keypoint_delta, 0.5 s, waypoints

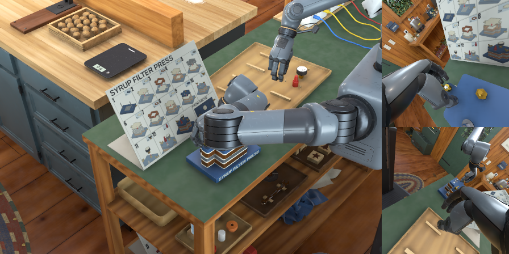R 298 1114 1589, 0 100 -1, -51 -1 -86, 30, tips 17 24 123, 26 70 124, 6 70 125, -13 40 67. L 27 1165 1300, 2 100 -2, 97 -1 23, 48, tips 25 -12 124, 26 -76 125, 6 -76 125, -13 -40 67. Base. Camera 1294, -2 65 76, 100 3 0

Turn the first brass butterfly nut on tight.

R495499495498499497503499505t500500500i500500500m500499499r500500500 L497500471496500494504500505t492495499i500500500r500500500 B500500502
